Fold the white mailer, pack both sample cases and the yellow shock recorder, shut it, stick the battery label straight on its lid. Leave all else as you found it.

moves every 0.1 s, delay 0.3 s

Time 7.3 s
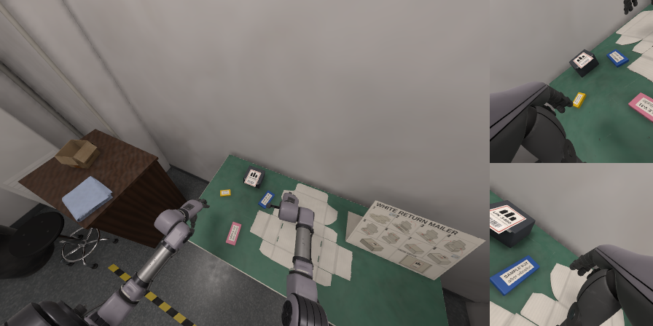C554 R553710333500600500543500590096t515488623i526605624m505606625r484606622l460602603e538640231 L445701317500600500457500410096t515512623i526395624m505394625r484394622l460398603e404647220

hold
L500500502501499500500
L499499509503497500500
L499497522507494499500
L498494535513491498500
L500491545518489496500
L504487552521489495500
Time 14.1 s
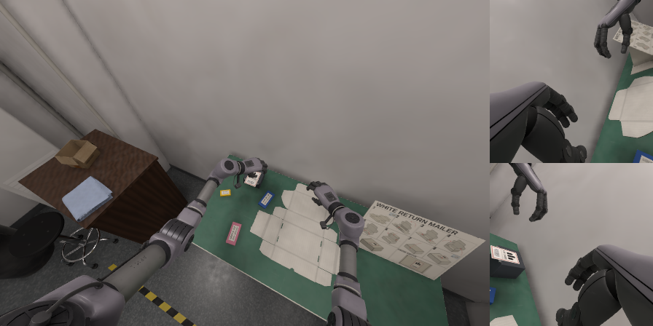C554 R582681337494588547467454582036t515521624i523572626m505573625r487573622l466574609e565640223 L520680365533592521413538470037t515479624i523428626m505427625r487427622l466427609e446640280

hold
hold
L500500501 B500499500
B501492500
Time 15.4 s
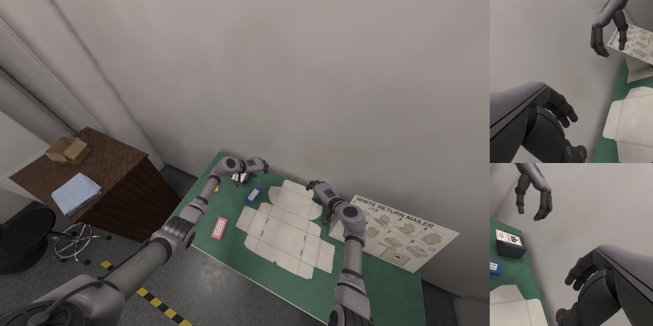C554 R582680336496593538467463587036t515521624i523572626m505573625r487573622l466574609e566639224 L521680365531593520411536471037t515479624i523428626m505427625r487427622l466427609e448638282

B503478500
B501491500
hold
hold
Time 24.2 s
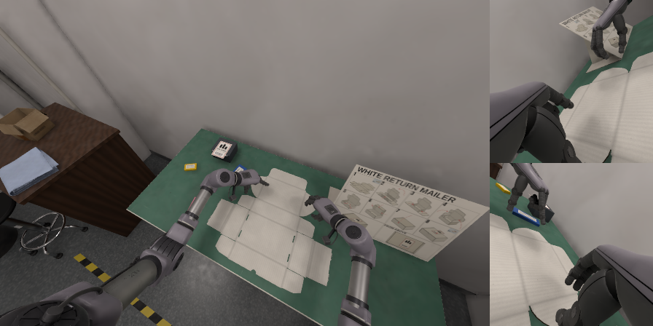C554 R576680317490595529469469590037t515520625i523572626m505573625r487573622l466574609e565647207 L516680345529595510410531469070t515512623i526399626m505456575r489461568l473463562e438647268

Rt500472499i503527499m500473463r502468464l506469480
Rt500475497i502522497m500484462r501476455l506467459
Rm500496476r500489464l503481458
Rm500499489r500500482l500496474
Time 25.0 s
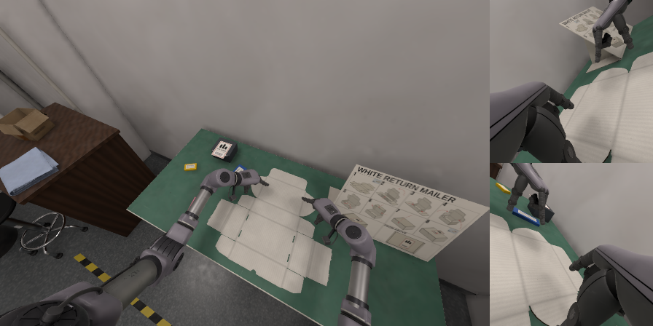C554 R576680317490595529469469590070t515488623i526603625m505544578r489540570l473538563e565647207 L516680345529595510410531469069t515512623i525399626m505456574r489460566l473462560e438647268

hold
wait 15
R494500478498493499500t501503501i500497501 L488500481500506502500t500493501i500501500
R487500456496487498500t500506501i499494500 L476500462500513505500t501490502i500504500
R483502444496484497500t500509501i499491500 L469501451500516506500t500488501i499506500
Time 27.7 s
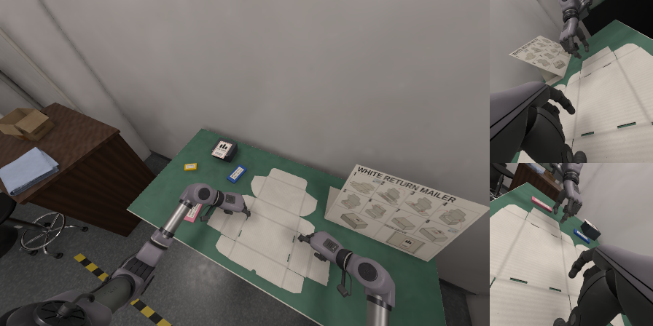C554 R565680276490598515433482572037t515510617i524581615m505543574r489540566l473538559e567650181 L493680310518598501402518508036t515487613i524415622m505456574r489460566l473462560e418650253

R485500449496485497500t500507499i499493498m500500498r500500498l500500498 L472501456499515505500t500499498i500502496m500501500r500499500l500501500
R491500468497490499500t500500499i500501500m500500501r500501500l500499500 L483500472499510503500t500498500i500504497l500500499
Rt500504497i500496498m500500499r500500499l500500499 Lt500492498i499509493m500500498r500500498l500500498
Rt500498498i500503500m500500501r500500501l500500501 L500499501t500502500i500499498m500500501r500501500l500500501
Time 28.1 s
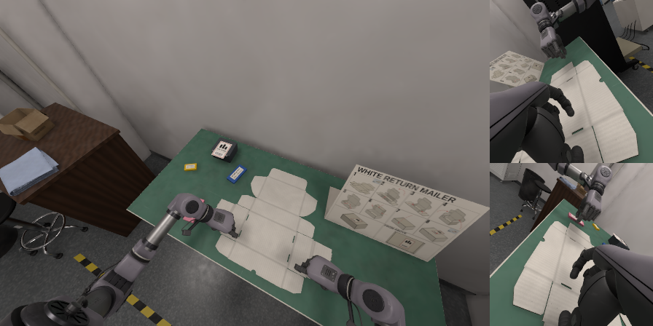C554 R558680254492599507418490556030t515515610i524577610m505543574r489540566l473538559e569648165 L481680291510599498405510529026t516481609i523423617m505456573r489460565l473462559e405648244

R500500501 Lt500504499m500500501
Ll500500502
Lr500500501
R500500500 L500500500
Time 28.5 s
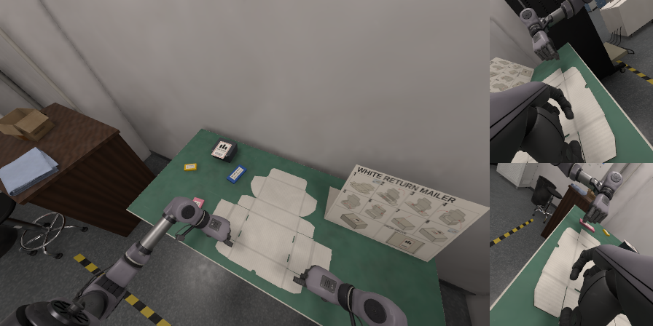C554 R557680248493600505415491551026t515518608i523575609m505543574r489540565l473538559e570646160 L478680286508600497407509535022t516479608i523428610m505457573r489460565l473463559e401646241

R500500499
hold
hold
hold
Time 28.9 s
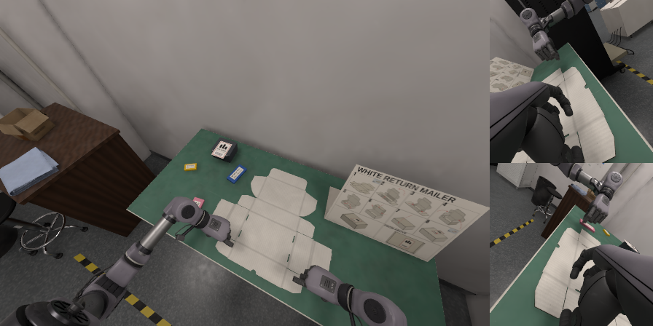C554 R557680248492600505415491551029t515516608i524577610m505543574r489540566l473538559e569646160 L478680286508600497407509535029t516484608i524424610m505457574r489460566l473463560e401646242

B500501500
B500505502
B500509503
L498500501 B500508503
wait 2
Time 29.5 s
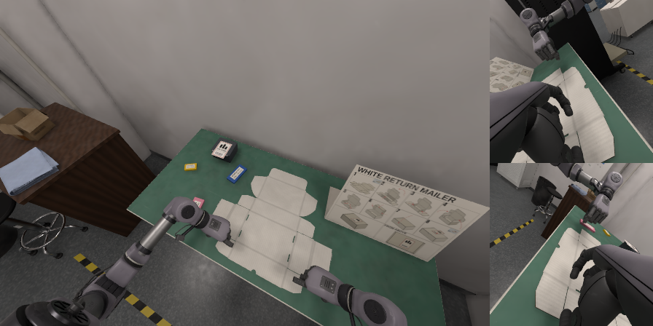C554 R557680248493600505415491551029t515516608i524577610m505543574r489540566l473538559e569646160 L478680286508600496407509535029t516484608i524423610m505457574r489460566l473463560e401646242

hold
hold
hold
hold
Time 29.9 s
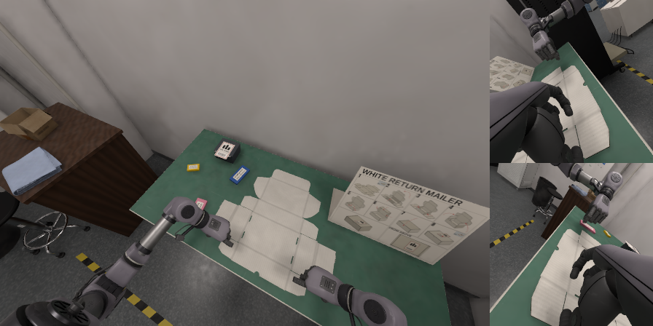C554 R557680248493600505415491551029t515516608i524577610m505543574r489540566l473538559e570646160 L478680286508600497407509535029t516484608i524423610m505457574r489460566l473463560e401646242

hold
R499521501 L502521499
R498540501 L504540498
R497542500 L504543496
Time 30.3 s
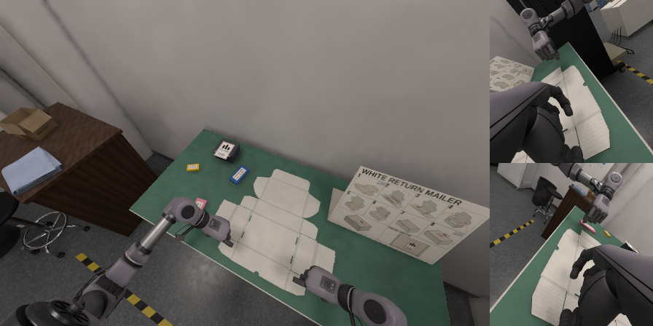C554 R557680248492600505415491551029t515516608i524577610m505543574r489540566l473538559e570646160 L478680286508600497407509535029t516484608i524423610m505457574r489460566l473463560e401646242

R498530501 L504530497
R497521503 L505520499
R494512503 L506512498
R492505504 L507505497
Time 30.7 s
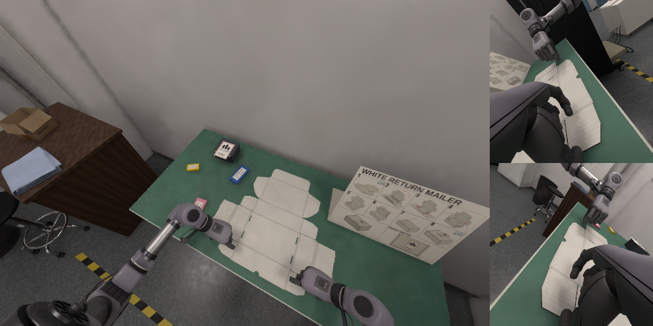C554 R556692248492600504415491551029t515516608i524577610m505543574r489540566l473538559e564648161 L479693285508600496407509535029t516484608i524423610m505457574r489460566l473463560e406649237

R492499504 L508499496
R492495504 L508495496
R492489504 L508489496
R490483505t500506498 L509484496t500494498
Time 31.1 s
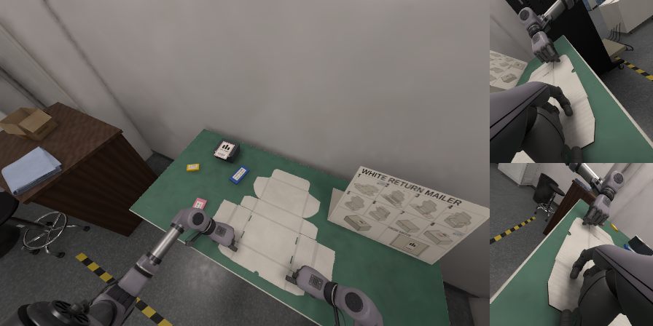C554 R554698249493600505414491551030t516515608i524577610m505543574r489540566l473538559e560650162 L481698284508600497407509535030t516485608i524423610m505457574r489460566l473463560e409650235

R488479506t500508497 L512480495t500492497
R484479508t500510496 L516478493t500490496
R480480510t501513494 L520479490t500487494
R475483513501500503500t501516493 L526483488499500497500t500484493
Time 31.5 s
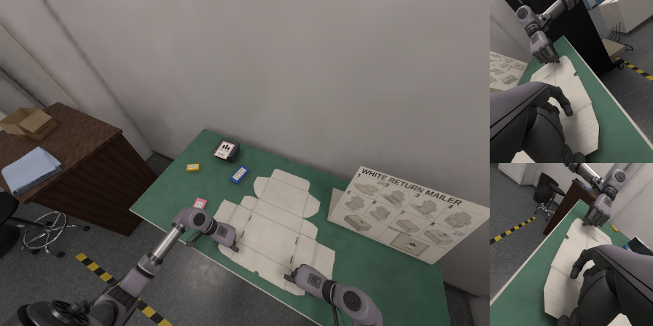C554 R552695250493600504414492551036t515509611i524577610m505543574r489540566l473538559e559650163 L483695283507600497407508535036t515491611i524423610m505457574r489460566l473463560e410651235

R470488514503500506500t501518492 L530489485498500495500t500482492
R466499515505500510500t500519492 L533499483496500490500t500481492
R466511514507500513500t498512494 L532511482494500486500t498488494
R471514511509500515500t497502498 L526514485493500483500t497498498
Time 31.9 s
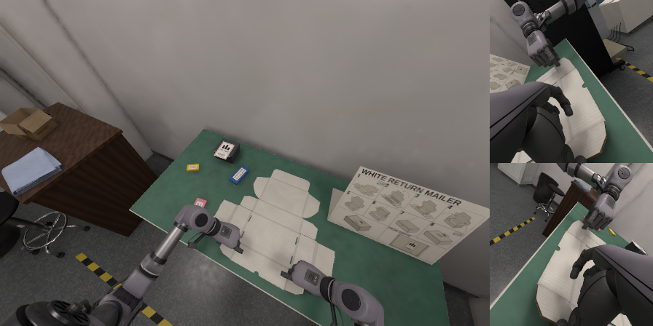C554 R547685253495600504414494551039t516506611i524577610m505543574r489540566l473538559e556652166 L488685281506600498407506535038t516493611i524423610m505457574r489460566l473463560e414652234

R475510511510500517500t498499500 L524510488493500481500t498502501
R481512509510500517500t499498501 L520512491493500482500t499504502
R485516508509500515500t500496502 L516516492494500484500t499505503
R489518505507500511500t500495503 L511518494495500488500t500505503
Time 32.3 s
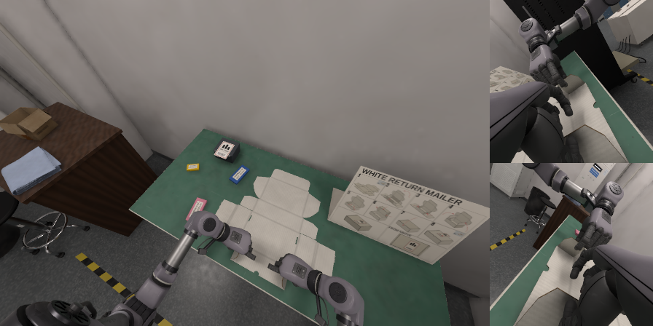C554 R534684259480597512416477550019t516526603i524577610m505543574r489540566l473538559e545654170 L501684274522597492409523535018t516473602i524423610m505457574r489460566l473463560e424654228

R492516503505500508500t500494503 L506517496497500491500t500505503
R496509502t500494502 L503509499t500507503i500498500
R499501500t500493503i500504501 L501501499500499500500t500507502
R504483497497500495500t500493503i500505501 L496484501502500506500t500508502i500495500
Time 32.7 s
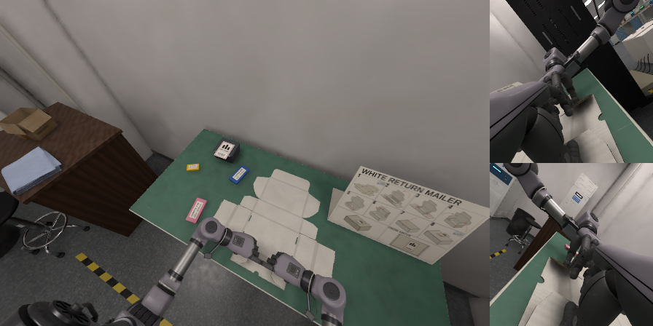C554 R526691262460589523424454545020t515524604i523575609m505543574r489540566l473538559e540654170 L509691271543589483417546531022t515478605i523425610m505457574r489460566l473463560e428654224

R509464494494500490500t500492502i501506501 L490465504504500510500i501494500
R517459493493500487500 L484458509505500514500t501504501
R522468492492500487500t501500500i500500499 L479467512505500515500t501499500i500500501
R527478495493500487500t500502500i500498500 L479478518506500514500t500497499i500502500
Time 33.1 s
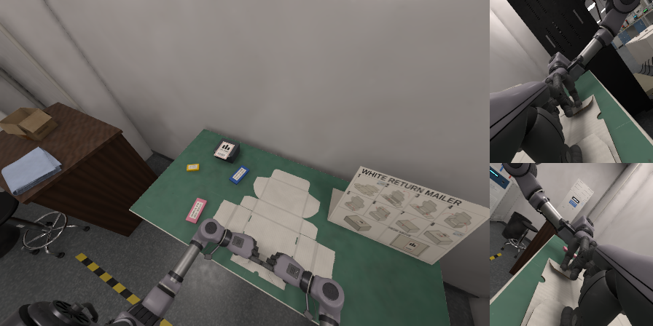C554 R526690262459588524424452545027t515517608i523575610m505543574r489540566l473538559e540654170 L509690271544588483417547531028t515484608i524425609m505457574r489460566l473463560e428654224

R531488502495500488500i500498500 L482488526506500511500
R535497515498500491500 L491497537506500507500
R536503528501500493500 L500504546506500503500
R537506535503500495500 L504507550506500501500
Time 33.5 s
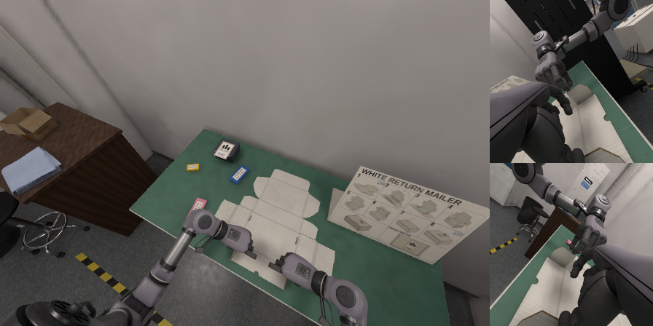C554 R536676259477596514417473549031t516514609i524578609m505543574r489540566l473538559e549654170 L500676276525596491410527534031t516486609i524422610m505457574r489460566l473463560e421654231

R537507535503500495500 L504507550506499501500
R536508534503501495500 L504507550506499501500
R536508535504501494500 L505507550506500500500
R536508536504500494500 L505507550506500500500
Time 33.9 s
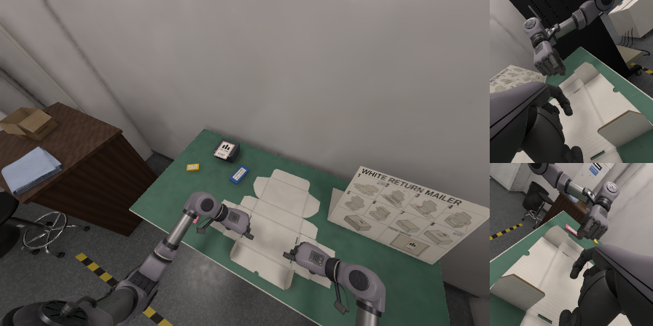C554 R551676269488598514415482549030t515515609i524577610m505543574r489540566l473538559e561652180 L498677294519598499408518536029t515484608i524423609m505457574r489460566l473463560e422652246

R536507534503500494500 L504507549507499501500
R537507535503501495500 L504508551507499501500
R534507533503501495500 L504507547506500501500
R521504521503500496500 L503504529504500500500
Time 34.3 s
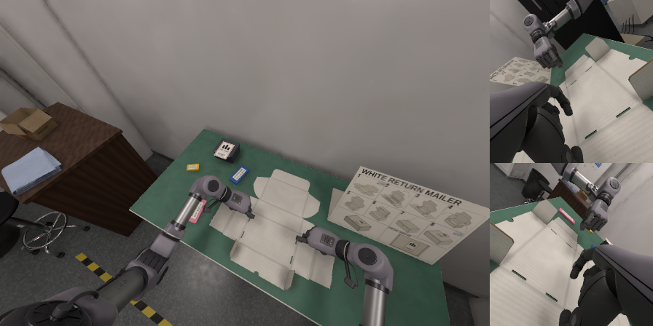C554 R567680284495598519414486549030t515515609i524577610m505543574r489540566l473538559e568649193 L500680316518598507408514537029t515484608i524423609m505457574r489460566l473463560e428649261

R507501506 L501501509
hold
hold
hold
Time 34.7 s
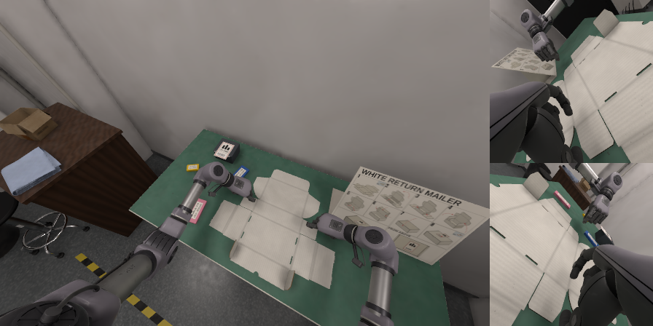C554 R580682297501597523413489549030t515515609i524577610m505543574r489540566l473538559e574644205 L502682335517597515408511537029t515484608i524423609m505457574r489460566l473463560e433645272

hold
R500501500 L500501500
hold
L501499501
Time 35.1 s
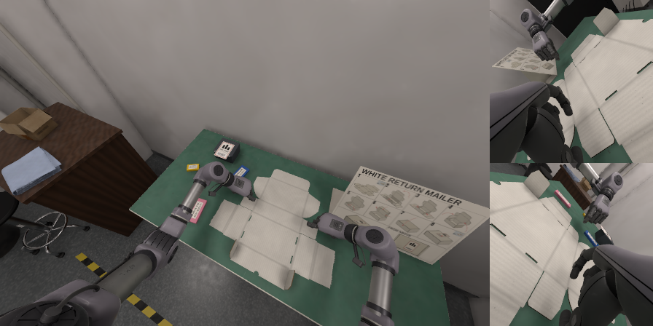C554 R581682297501597523413490549030t515515609i524577610m505543574r489540566l473538559e574644205 L502682335517597515408511537029t515484608i524423609m505457574r489460566l473463560e433645272

hold
hold
hold
R498519501 L501520499
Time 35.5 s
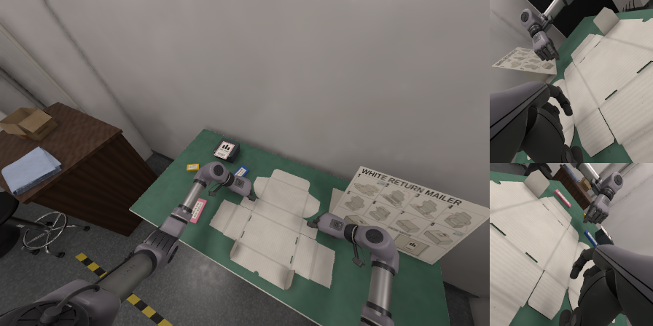C554 R581682297501597523413490549030t515515609i524577610m505543574r489540566l473538559e574644205 L502682335517597515408511537029t515484608i524423609m505457574r489460566l473463560e433644272

R497536502 L503538498
R495537501 L503538497
R496527501 L503526498
R496517503 L505516499
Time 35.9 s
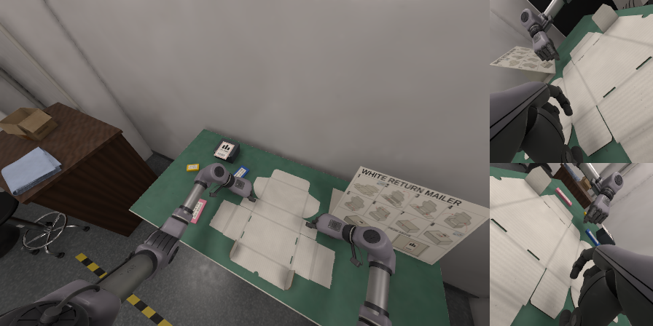C554 R580688297501597523413490549030t515515609i524577610m505543574r489540566l473538559e573645205 L502688335517597515408511537029t515484608i524423609m505457574r489460566l473463560e434645272

R494509503 L507509497
R492503504 L508503496
R492499503 L507499496
R491494503t500502500 L508494495500500500500t500499500
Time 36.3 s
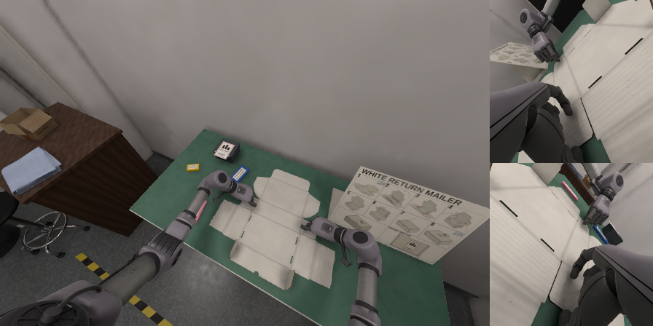C554 R578698298501597523413489549029t515516608i524577610m505543574r489540566l473538559e570645206 L504698334517597515408511537029t515484608i524423609m505457574r489460566l473463560e437646270

R491489504500500501500 L508488495
R490483505t501506497 L510483495t501495498
R487480506t501508496 L512480494t501493497
R482479508t501510496 L517479492t501491496
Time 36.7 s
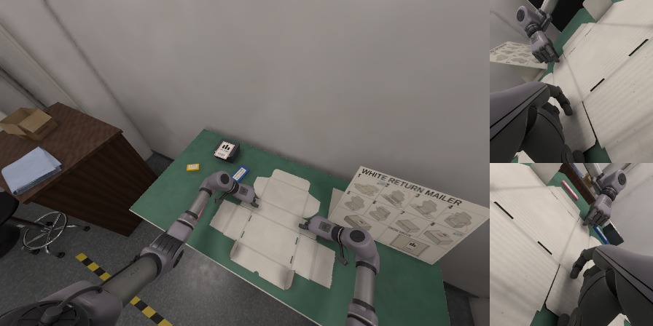C554 R577696299502597523413491549034t515511611i524577610m505543574r489540566l473538559e569646207 L506696333516597516407509537034t515489610i524423609m505457574r489460566l473463560e438646270

R477481510t501511495 L522481489t501489495
R471485513501500504500t501513494 L527485487498500497500t501487495
R467492515503499506500t501514494 L532492484497501494500t501486494
R467502513504498509500t501510496 L531502482495502491500t501491496
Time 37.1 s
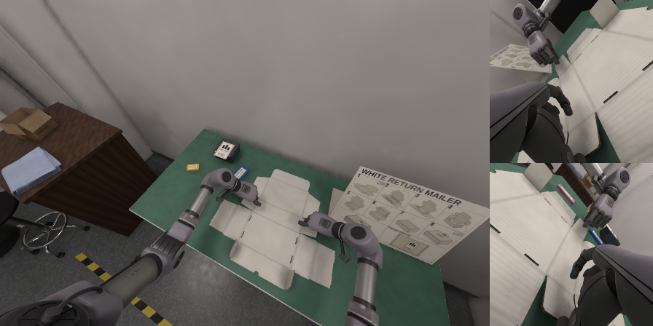C554 R574688300504597523413492549037t515508611i524577610m505543574r489540566l473538559e568646207 L509688332515597517407508537037t515492611i524423609m505457574r489460566l473463560e439646269

R472500511507498512500t500503498 L527501484495503487500t500496498
R476502511508497514500 L524501488495503485500t500499500
R477508510509496515500t500499500 L521507489494503484500t500501501
R480514507509496515500t500498501 L518514489494504484500t500502501
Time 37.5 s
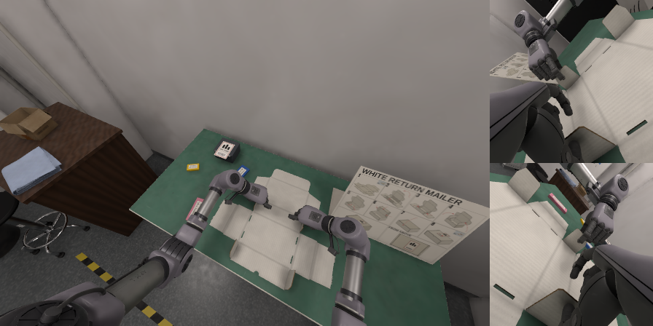C554 R561684306495596526413483547022t516523605i524577610m505543574r489540566l473538559e562647211 L521684325524596512409517538023t516478605i524423609m505457574r489460566l473463560e446647267

R484517506508497514500t500497502 L515518491494503485500t499503502
R489518504506498510500t500496502 L510518494496502488500t499504502
R493516503505499507500t499495502 L506516496497501492500t499504502
R496509502t499495502 L504509498499501496500t500504502
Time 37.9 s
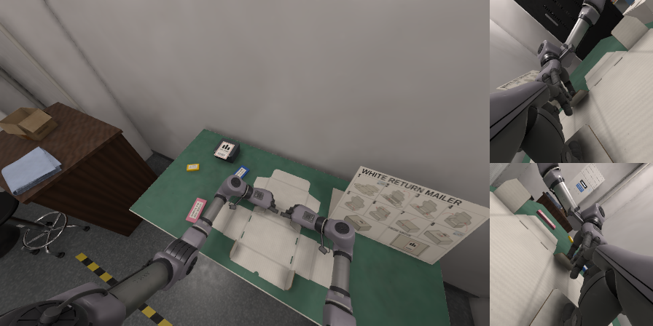C554 R551688310473589537417459539023t516522605i524577610m505543574r489540566l473538559e558647213 L530688320545589503418541540024t516479606i524423609m505457574r489460566l473463560e450647265

R499500501t500495501 L502500499500500500500t500503501i500496501
R504482498497501495500i500505500 L496482502502499506500t500503501
R511462495494502490500t500496501i501505501 L490462505504498511500i500495501
R520457492492503486500i500504501 L482456510506497515500t500502500i500496501
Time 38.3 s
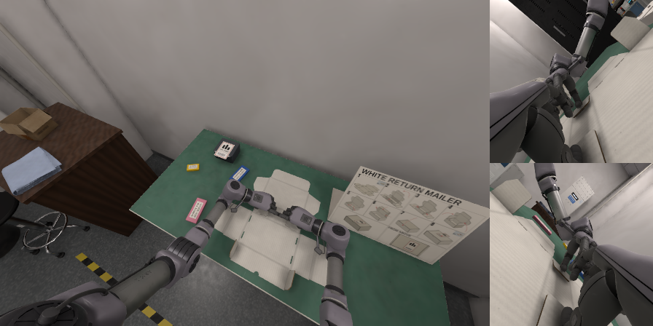C554 R549692311465584542421450535025t516518608i523573609m505543574r489540566l473538559e558646216 L533692319554584499423550540026t516482608i523427609m505457574r489460566l473463560e452646267

R524466489491504485500t500501500i500500501 L475466513506496516500t501500500i500499500
R516477486491503487500i500499500 L466478512505497514500t500499500i500501500
R502487483492501489500 L458488509503499512500
R485494481493500492500 L450495505502501509500
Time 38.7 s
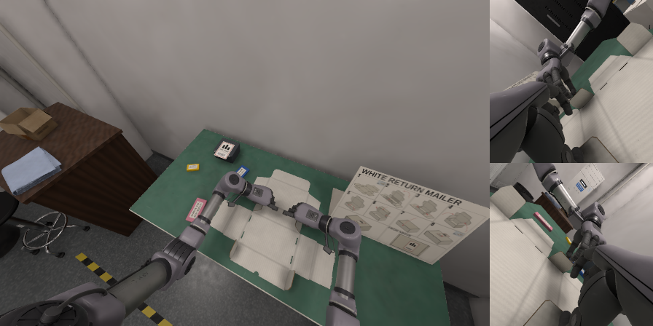C554 R555679309480591535416466541032t515514609i524579610m505543574r489540566l473538559e559647212 L527678322539592506415534540031t515485609i524421610m505457574r489460566l473463560e448647266

R472498481494499494500 L447500502500502506500
R465501481494498495500 L445503499500502505500
R465505482493498496500 L446505498500502505500
R468512485491498497500 L449512493499502505500
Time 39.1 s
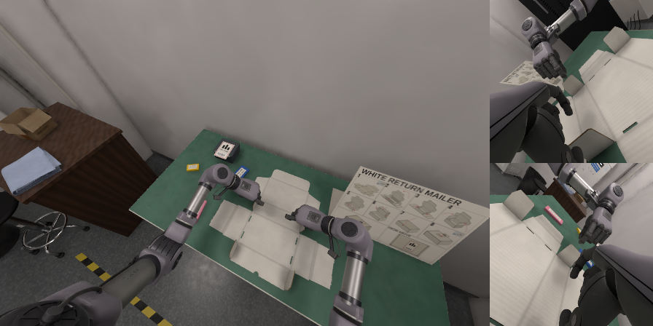C554 R555674301495597525413483546030t516516608i524577610m505543574r489540566l473538559e559648209 L508674326525596511410519540030t515484609i524423610m505457574r489460566l473463560e437647268

R469520487488498499500 L452519488499502505500
R468525489487498500500 L452523485499502504500
R471525490488498500500 L456522486499502504500
R482516494493499499500 L473514491
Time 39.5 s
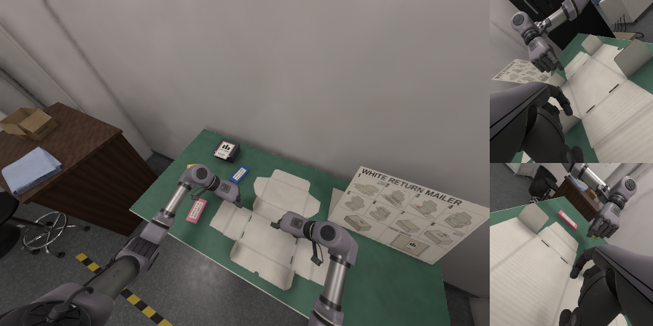C554 R541677294500599514411494545030t516516608i524577610m505543574r489540566l473538559e546652206 L485678324518598510410513542030t515484609i524423610m505457574r489460566l473463560e419645267

hold
R501500500500500500500
L501500501
R500503500 L499503500
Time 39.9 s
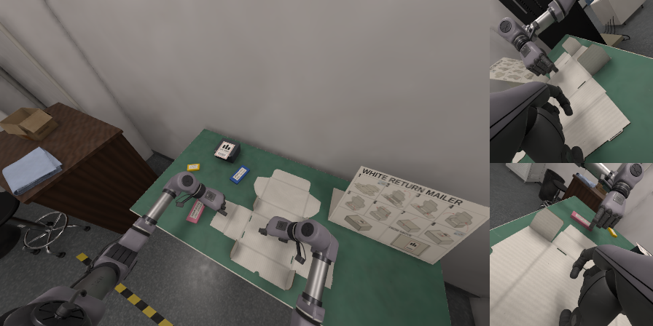C554 R531686290500600500410500544030t516516608i524577610m505543574r489540566l473538559e536651207 L470685319514599509411509544030t515484609i524423610m505457574r489460566l473463560e405642262

R500518500 L500514500
R501532500 L502526499
R501532499 L503529499
R500523499 L503525498
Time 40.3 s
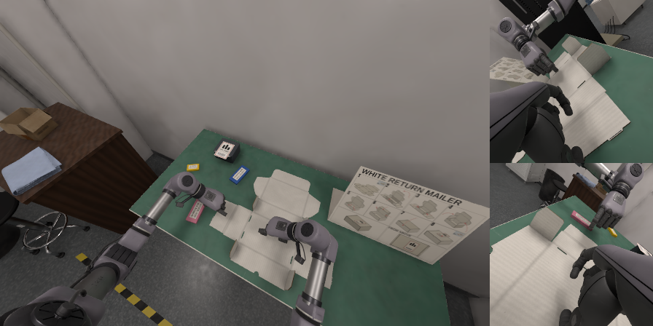C554 R531687290500600500410500544030t516516608i524577610m505543574r489540566l473538559e535652207 L470686319514599509411509544030t515484609i524423610m505457574r489460566l473463560e405642262

R500514500 L505517498
R500507500 L508510496
R501507500i500500501 L509504496
L509500495
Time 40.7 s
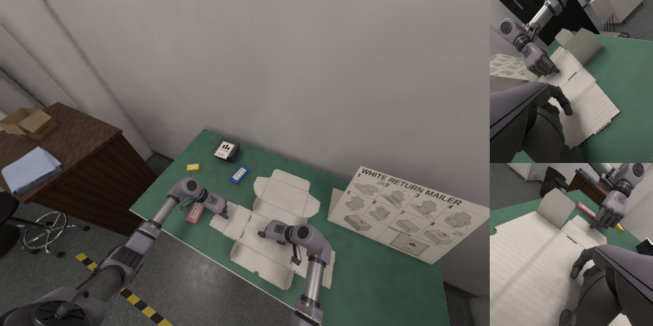C554 R531698290500600500410500543029t516516608i524577609m505543574r489540566l473538559e536652206 L471697319514599508411509544030t515484609i524423610m505457574r489460566l473463560e409645260

L508496495498501497500
Rt498500501 L507491496497501494500
Ri500501502 L506486496496502490500t500495498
Ri500502502 L505483496494502488500
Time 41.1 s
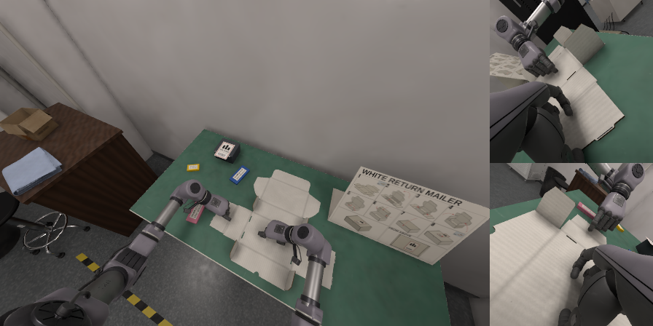C554 R531698290500600500410500543029t517516608i524576609m505543574r489540566l473538559e537652206 L474698317514599509411508544032t515487609i524423610m505457574r489460566l473463560e411646259

Ri500503502 L506482496493502487500t500493497
Rt497500501i500504502 L509482494493502485500t500493497
L512483492492502484500t501493497
Ri500505502 L514485491492503485500t501494497
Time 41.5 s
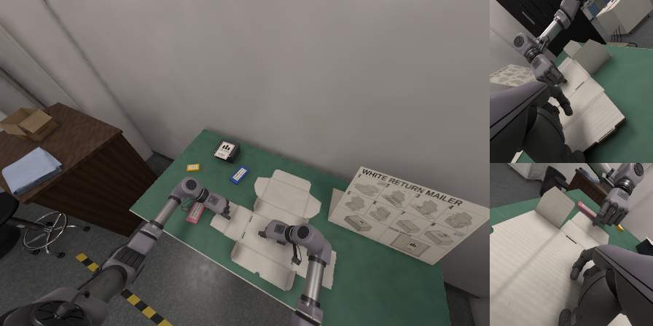C554 R531698290500600500410500543028t516516608i523574609m505543574r489540566l473538559e537652206 L475692317527596502414523545033t515488610i524423610m505457574r489460566l473463560e410645260

Ri500506503 L517486490494502488500t501495498
L522488488496501492500
Ri500506503 L525486485500500500500
Rt500500502i501507503 L527480485504499508500t500501501
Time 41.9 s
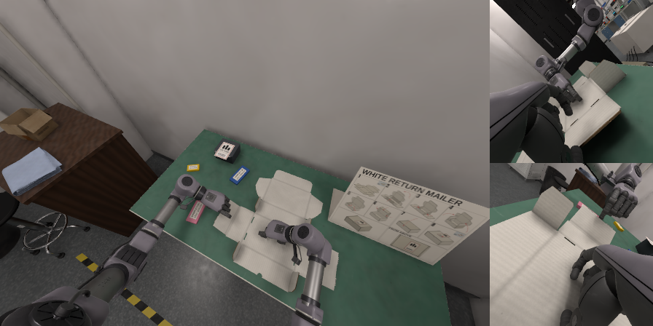C554 R531698290500600500410500543028t515516608i523575609m505543574r489540566l473538559e537652206 L479684315546589492422544545027t516482607i524423610m505457574r489460566l473463560e411645261

L527475487506498513500t500502501
L531475485507498515500t500502501
Rt500498502 L534480483507498514500
L536486482506498513500t500501501
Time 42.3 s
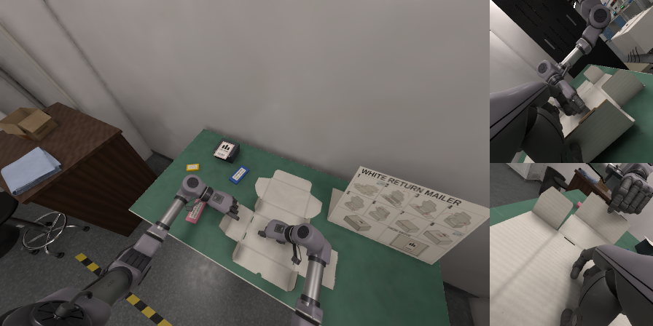C554 R531698290500600501410499544028t515517608i524576609m505543574r489540566l473538559e537652206 L489676310541591494420539545026t516481607i524423610m505457574r489460566l473463560e414647259

L535492482505498511500t500501501
Rt501498502i501507503 L530498485504498509500t500501501
Rt501497502 L518500491502499505500
L505498496501500502500
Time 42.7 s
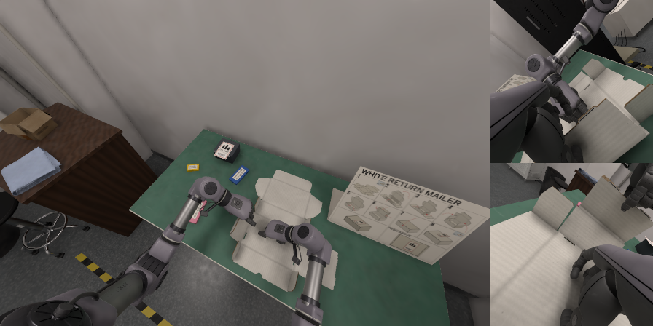C554 R531698290500600501410500543028t515517608i524576609m505543574r489540566l473538559e537652206 L503669303522597505413517545028t516483608i524423610m505457574r489460566l473463560e427651256

Rt501496502 L493486502
Ri501507504 L486474505500500501500
Rt501496502 L479469510
L476474511500500501500
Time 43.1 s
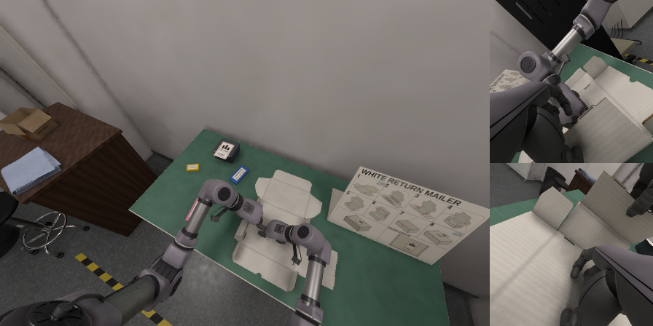C554 R531698290500600501410499543028t515517608i524577609m505543574r489540566l473538559e537652206 L509668300515599508411510544029t516484609i524423610m505457574r489460566l473463560e439652252

Rt501496502 L482484508
hold
hold
hold
